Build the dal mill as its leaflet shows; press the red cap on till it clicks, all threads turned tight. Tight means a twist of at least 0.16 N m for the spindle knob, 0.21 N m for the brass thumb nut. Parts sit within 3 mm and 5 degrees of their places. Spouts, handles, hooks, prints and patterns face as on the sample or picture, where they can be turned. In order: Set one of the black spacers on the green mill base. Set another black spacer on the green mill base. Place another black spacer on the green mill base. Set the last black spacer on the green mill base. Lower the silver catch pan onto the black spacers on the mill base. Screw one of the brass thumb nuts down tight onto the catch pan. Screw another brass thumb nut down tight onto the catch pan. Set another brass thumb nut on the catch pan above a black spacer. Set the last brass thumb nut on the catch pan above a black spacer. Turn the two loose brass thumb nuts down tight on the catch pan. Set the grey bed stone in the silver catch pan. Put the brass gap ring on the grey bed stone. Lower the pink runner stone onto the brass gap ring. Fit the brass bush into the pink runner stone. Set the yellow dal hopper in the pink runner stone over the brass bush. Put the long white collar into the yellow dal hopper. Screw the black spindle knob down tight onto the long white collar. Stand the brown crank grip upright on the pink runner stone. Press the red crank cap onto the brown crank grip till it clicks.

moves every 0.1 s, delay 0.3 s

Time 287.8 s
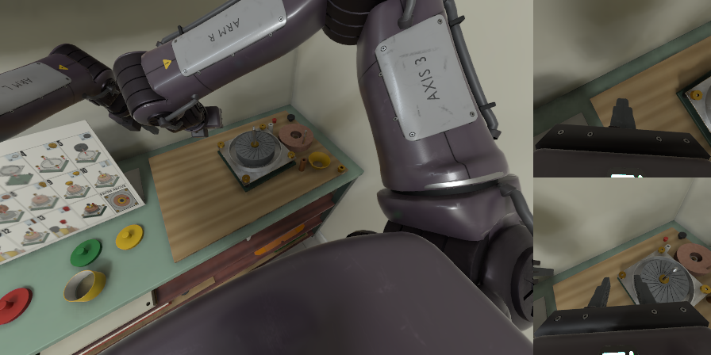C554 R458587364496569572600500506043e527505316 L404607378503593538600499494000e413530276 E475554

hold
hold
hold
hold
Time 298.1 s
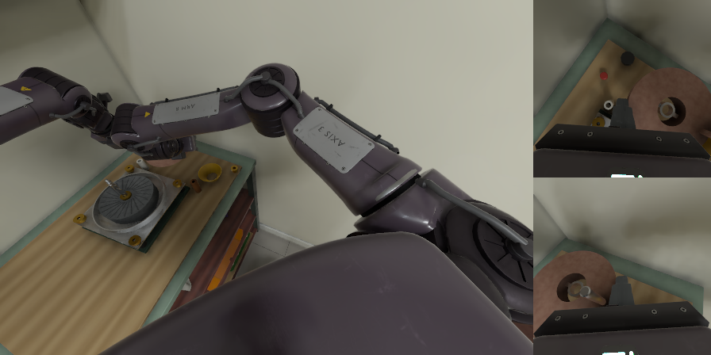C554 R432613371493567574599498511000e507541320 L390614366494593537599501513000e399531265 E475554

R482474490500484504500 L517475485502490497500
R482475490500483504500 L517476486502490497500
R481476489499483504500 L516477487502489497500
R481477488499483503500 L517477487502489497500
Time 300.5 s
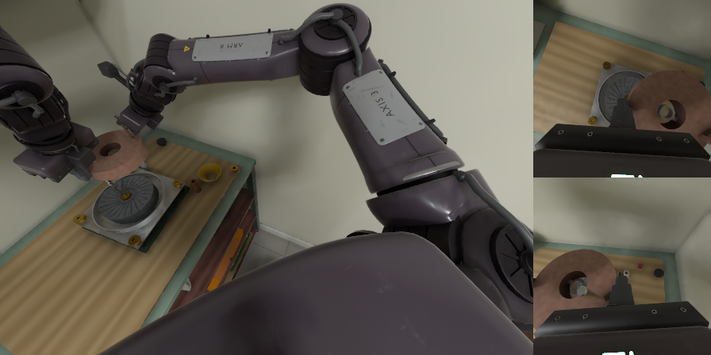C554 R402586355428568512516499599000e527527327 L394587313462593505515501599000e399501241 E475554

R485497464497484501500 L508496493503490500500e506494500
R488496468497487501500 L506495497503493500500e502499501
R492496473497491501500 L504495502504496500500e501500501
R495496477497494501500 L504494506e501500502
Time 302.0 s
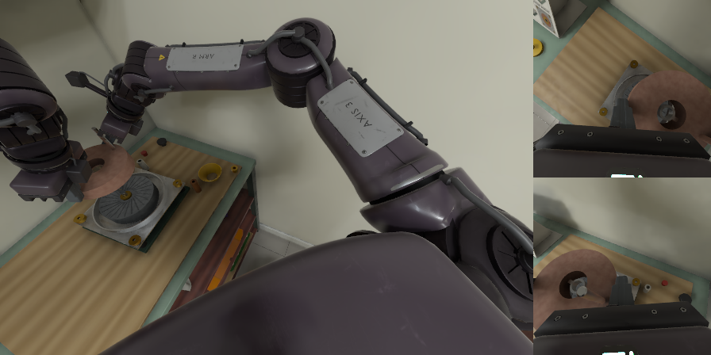C554 R392587343427568489485499599000e516530323 L396589300463592493484501599000e403497239 E475554

R497502478 L504498507504500500500e505498503
R499506480 L504503509e501502506
R500513482 L503512510e498507510
R500522482 L502520510e496510512
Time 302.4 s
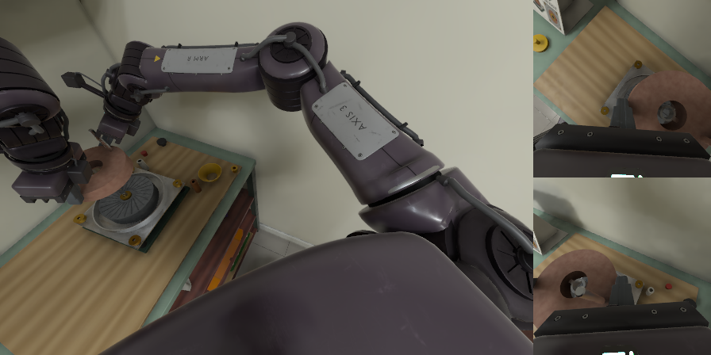C554 R390588341428568484479500598000e513532322 L396589299463593490478502597000e404496239 E475554

R499529481 L502526510e495513514
R499530481 L502528510e495514515
R500528481 L503527509e496514515
R500524481 L503523509e498513514
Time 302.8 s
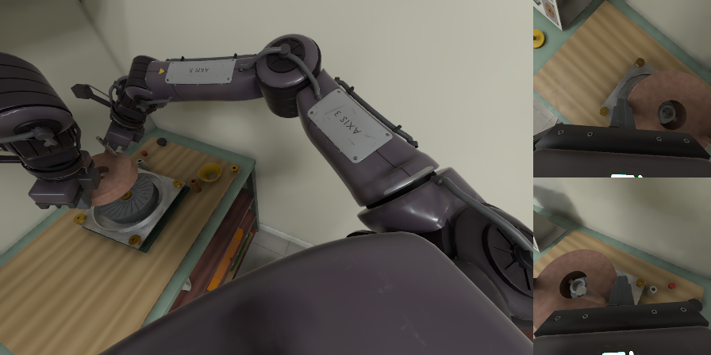C554 R390597341428568484479500598000e512537322 L396598299464593490478502597000e401500243 E475554

R500517481 L503514510
R501509482 L502506510
R500501482 L502500510
R500498482
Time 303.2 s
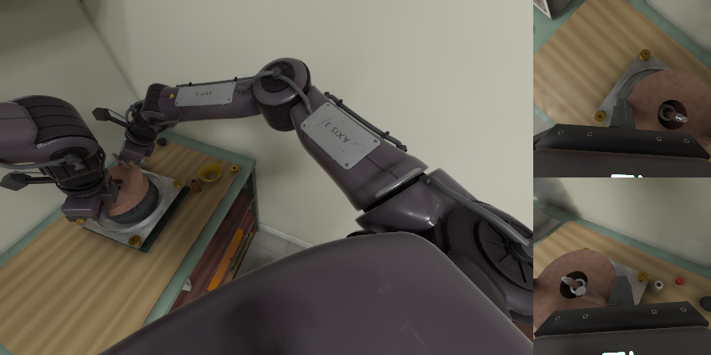C554 R390610340428568484479500598000e511544322 L397611298464593490478502598000e400505248 E475554

hold
hold
hold
hold
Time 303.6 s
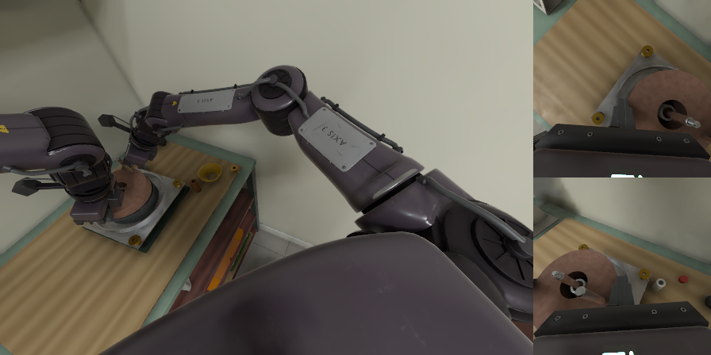C554 R390612341428568484479500598000e510544322 L397614298464593490478502598000e400506248 E475554

hold
R500498482496496500500 L503494511503501500500
R500499483 L503495512
R500500483496497500500 L502496512503501500500
R500500482 L502497510
R499500481 L502497510
R499499481 L502497510
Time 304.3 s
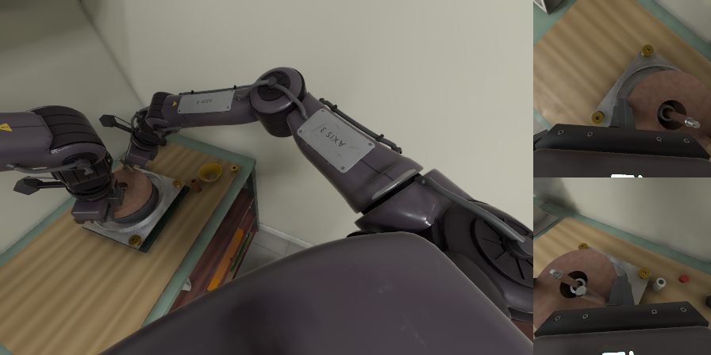C554 R390613341429568483478501598000e510545322 L397614299464593489477503597000e400506249 E475554

R500499482 L502498510
R500501482496496500500 L502498510
R499501485 L503498508
R499501487 L503498506
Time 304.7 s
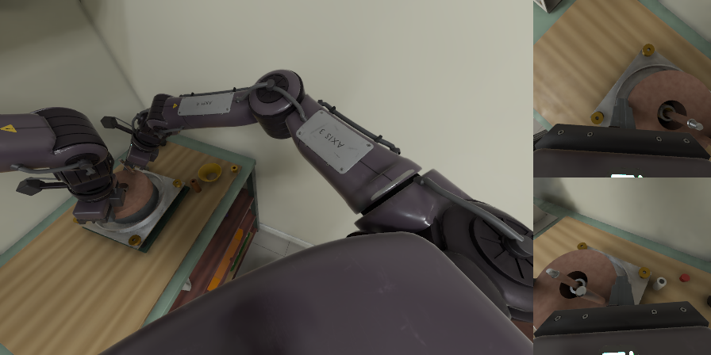C554 R389614341429568483478501598000e509546322 L396615299464593488477503597000e400507250 E475554

R499500491 L503498503
R499500495 L503498500
R500499498 L502497498
R501498501 L501496496
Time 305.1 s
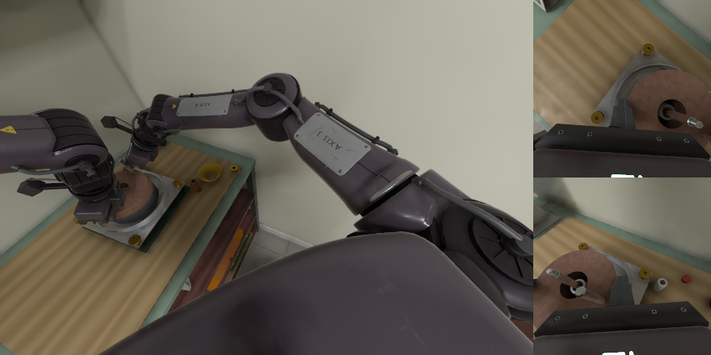C554 R389614341429568481476503597000e507547321 L397615299464593490478502597000e399507250 E475554

R501497502
hold
hold
hold
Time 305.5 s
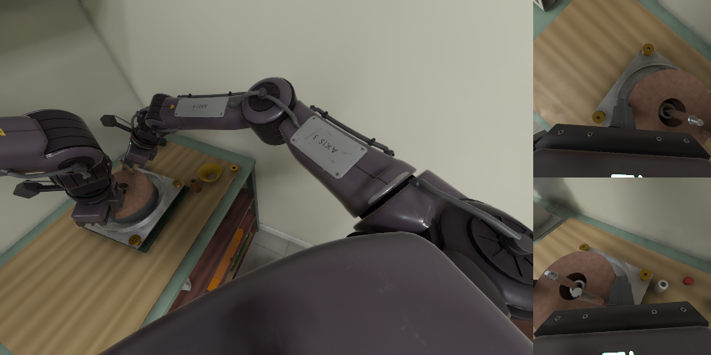C554 R388614342430568479475505597000e506548320 L397614298464593492479500598000e398507248 E475554

L502499499
E502500
E517500
E545500
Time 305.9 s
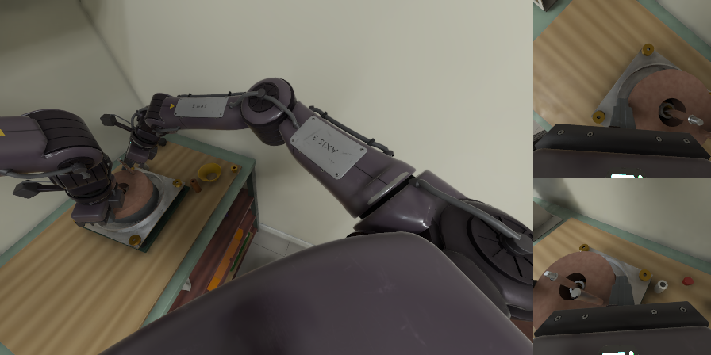C554 R388614342430568479475505597000e506548320 L397614298464593492479500598000e398507248 E475554

E579500
E608500
E625500
E628500
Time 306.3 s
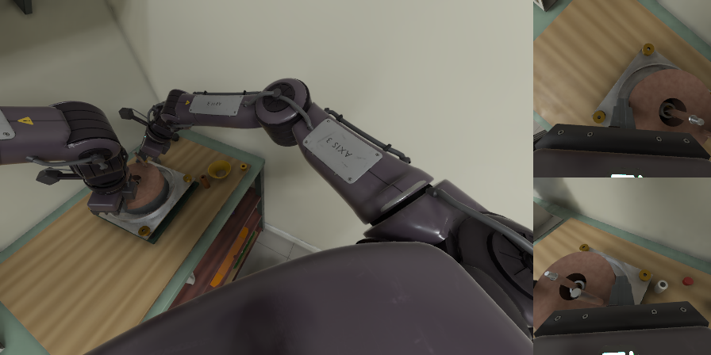C554 R401614354428568487486505599000e515548319 L405614309464593496490500599000e401507259 E481554

E615500
E589500
E554500
hold
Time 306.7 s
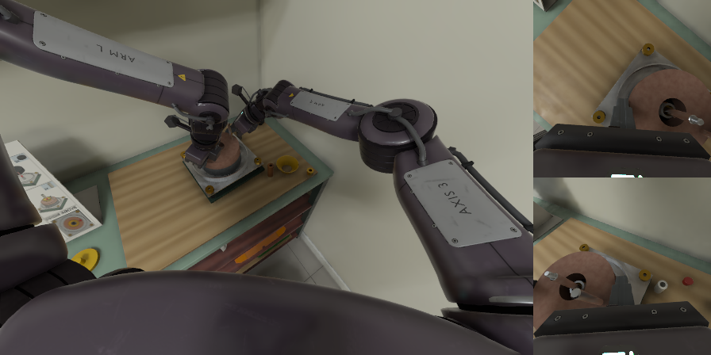C554 R485614389432568529544505590000e561548296 L464614350468593517547500588000e432507311 E515554

hold
hold
hold
hold
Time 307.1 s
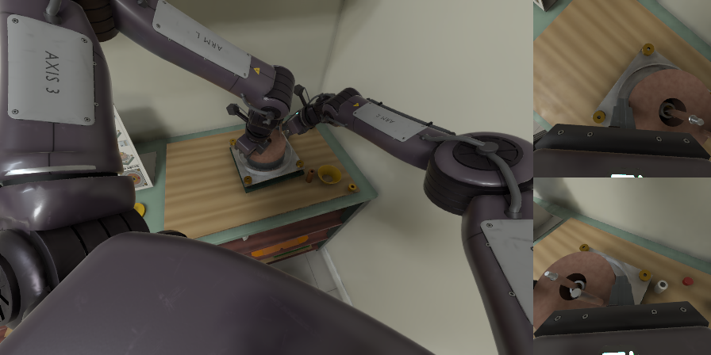C554 R514614390439568541560505580000e571548284 L486614355471593523563500578000e448507322 E526554

hold
R500493498 L500493499
R501486498500501500500 L501486499500502500500
R502477498500505499500 L501483499501508500500
R502469498499511499500 L500484499501516501500
R506463497499519498500 L500487500501524501500
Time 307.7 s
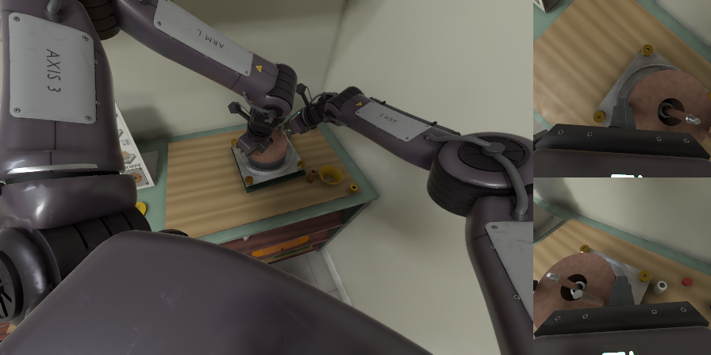C554 R515611390439568542560505580000e572546284 L487611355472593523564500577000e447505321 E526554

R511461494498525498540 L501490501502530501500e478501497
R519465489497528498540 L500493502502532501500e470510501
R527473483497530497540 L499495503502532501500e465516501
R535483476496530497540e514477487 L499496504502532501500e459524500
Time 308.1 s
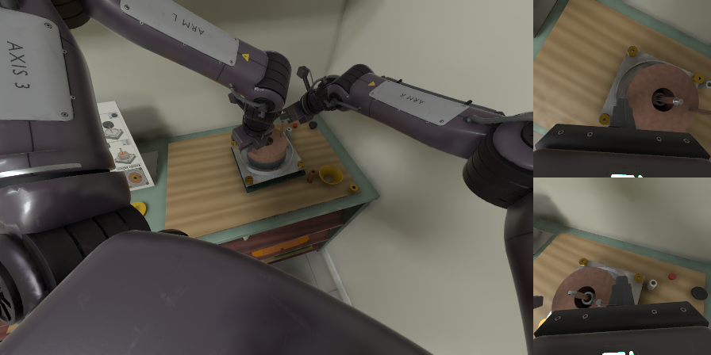C554 R516598389451570553576504565000e576538282 L487606356479592532583500556000e442503319 E526554

R541491470496530498540e514481486 L498496504502532501500e455532499
R544497467496529499540e514487487 L497497504502532500500e453537495
R544500466496528499532 L496498504502532500500e453543492
R544502465495528500500 L495499504502533500500e457547488
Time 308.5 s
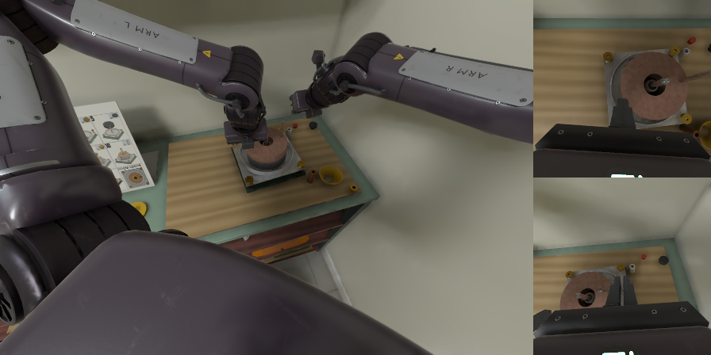C554 R530588381482574565597503524012e584526276 L486604358496591541600500510000e426509319 E526554

R544504464495529500500 L493500505502533500500e462545483
R543510464495530500500 L492501506502532499500e468541480
R542516466495530501500e498497500 L491502506502532499500
R538526468495531502500e491493502 L489503506502532499500
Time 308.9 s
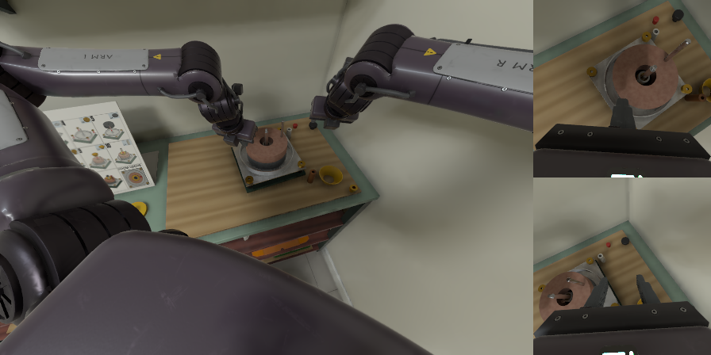C554 R549588367510578562598503480051e591520270 L484604361517590540592500461000e405528315 E526554

R534533470495531502500e482491506 L489503506502533498500
R530538473496530502500e482500511 L490503505502533498500
R525541476497529502500e484510514 L490504504501532499500
R523542477497527502500e486516515 L492503503501529499500
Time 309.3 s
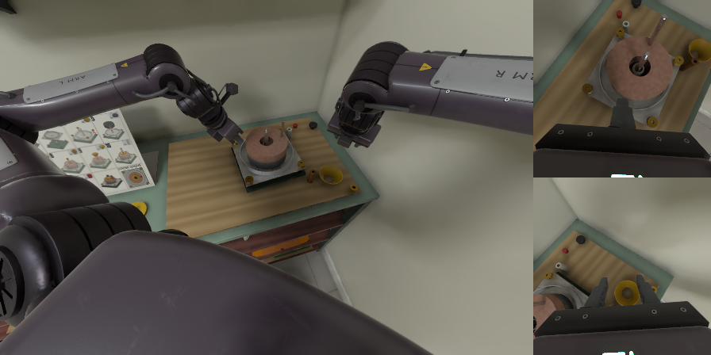C554 R568599351536582544575502434051e589516269 L479605365539588527557500418000e391545304 E526554

R522540478497526503500e492522514 L494502501501525499500
R518533481498522503500e497522511 L496500499501518499500
R513526485499517502500e496518509 L497500499500510499500
R508517489499511501500e493508506 L498499498500505500500
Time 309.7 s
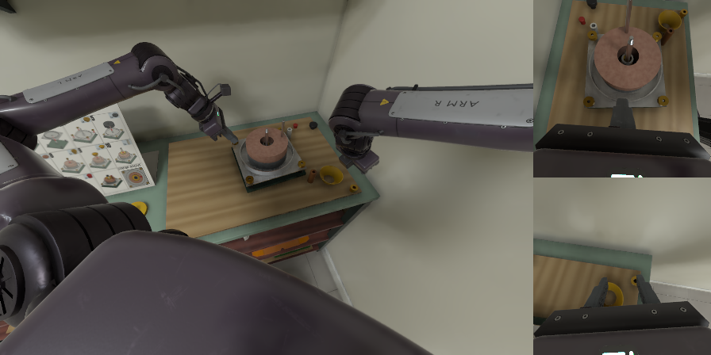C554 R579617341548585522540501409051e585522274 L475607366549587508516500401000e392544304 E526554

R505510493500506501500e493502504 L500499498
R502504496500503500500e495502503
hold
hold
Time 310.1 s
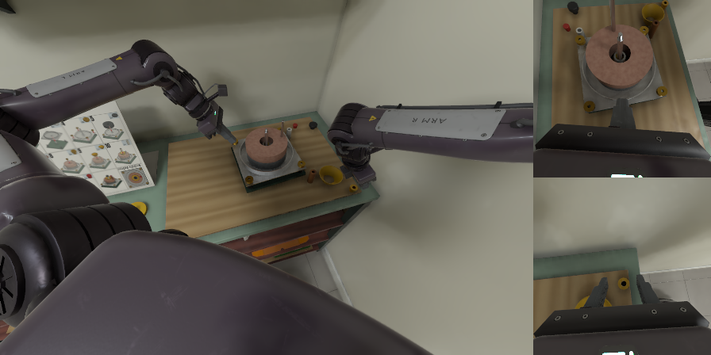C554 R582625337549586512523500403051e583526276 L474607366550587503506500400000e392544305 E526554

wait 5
R501503499
R501509499
R500516499
R500520500
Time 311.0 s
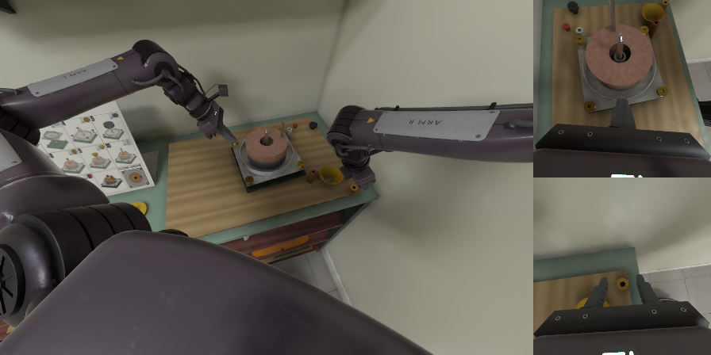C554 R583626336549586511522500402051e583527277 L474608367550587503506500400000e392544305 E526554

R500517499
R500511499
R500505498 L500499498
hold
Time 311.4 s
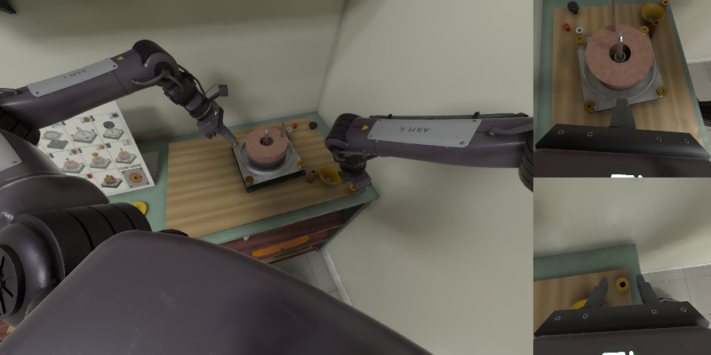C554 R583633337549586510522500402051e582531278 L474608367550587503506500400000e392544305 E526554

hold
R501499499500500501460
R501499499500500501460
R501499499501500500460
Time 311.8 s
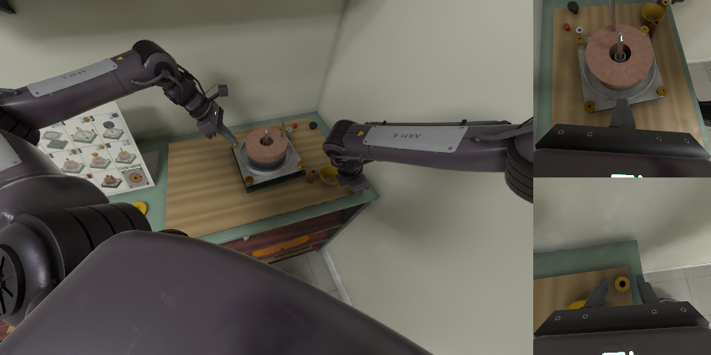C554 R582636337549586511522500402051e582533279 L474608367550587503506500400000e392544305 E526554

R500499498501500500460
R500499498500500500466
hold
hold
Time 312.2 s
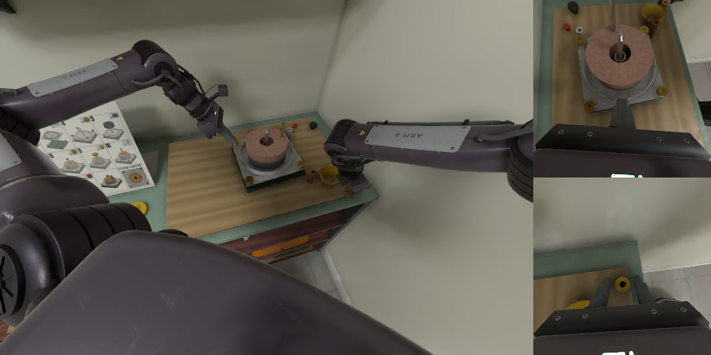C554 R583636337549587511522500402034e582533279 L474608367550587503506500400000e392544305 E526554

hold
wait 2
R501493499
R501485499500499500500
R500474498500497500500
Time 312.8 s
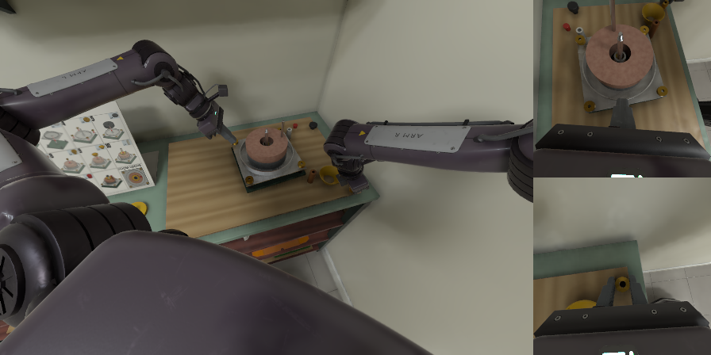C554 R583636337549587511522500402025e582533279 L474608367550587503506500400000e392544305 E526554

R500464497500494500500
R501455496500494500500
R501450495500494500500e500463483
R501448494500494500500e495459480
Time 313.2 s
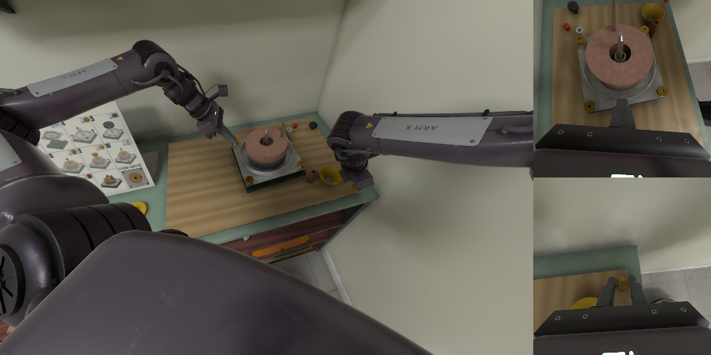C554 R582628336548587513525500403025e583529277 L474608366550587503506500400000e392544305 E526554

R501448494500494500500e497464478
R501448494500494500500e495465477
R501449494500494500500e494468476
R501454495500494500500e497476478
